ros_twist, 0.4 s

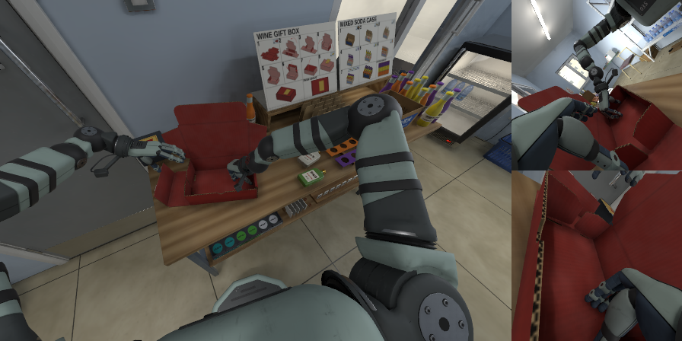R 523 -56 814, 3 2 -100, 86 51 3, 51, tips -10 -21 94, 19 42 105, 4 43 104, -10 46 102. L 551 149 937, -5 -42 -91, 15 89 -42, 81, tips 13 11 103, 18 -88 105, 4 -90 105, -11 -91 102. Base. Camera 124 -20 1367, 59 -17 -79, -28 -96 0

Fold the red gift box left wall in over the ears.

right_twist: {linear: {x: 0.000, y: 0.001, z: 0.000}, angular: {x: 0.00, y: 0.00, z: 0.00}}
right_gripper: {position: 0.056}
right_thumb: {thumb_x: 0.000, thumb_y: 0.000, thumb_z: 0.000}
right_index: {index_x: -0.012, index_y: 0.000, index_z: 0.000}
right_middle: {middle_x: 0.000, middle_y: 0.000, middle_z: 0.000}
right_ring: {ring_x: 0.000, ring_y: 0.000, ring_z: 0.000}
left_twist: {linear: {x: 0.000, y: 0.007, z: -0.001}, angular: {x: 0.00, y: 0.00, z: 0.00}}
left_gripper: {position: 0.081}
left_thumb: {thumb_x: 0.000, thumb_y: 0.000, thumb_z: 0.000}
left_index: {index_x: 0.000, index_y: 0.000, index_z: 0.000}
left_middle: {middle_x: 0.000, middle_y: 0.000, middle_z: 0.000}
left_ring: {ring_x: 0.000, ring_y: 0.000, ring_z: 0.000}
cmd_vel: {linear: {x: 0.000, y: 0.000}, angular: {z: 0.000}}
